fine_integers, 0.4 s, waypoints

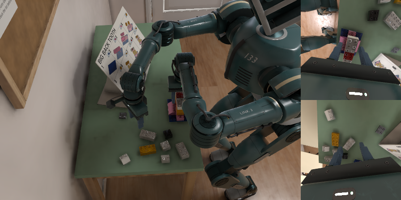R 528 46 844, 0 0 -100, 36 -93 0, 51. L 328 -21 831, 1 1 -100, 98 -19 1, 51. Base. Camera 590 683 1694, -12 -64 -76, -97 22 -3
52795,4566,84371,-30855,-5682,57,5144,32769,-2132,83134,-24195,-20025,-195,5144,0,0,0

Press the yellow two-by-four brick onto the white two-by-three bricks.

50116,10817,81371,-31450,235,101,5144,32151,4162,85134,-22387,-22035,-209,5144,9,-11,-3
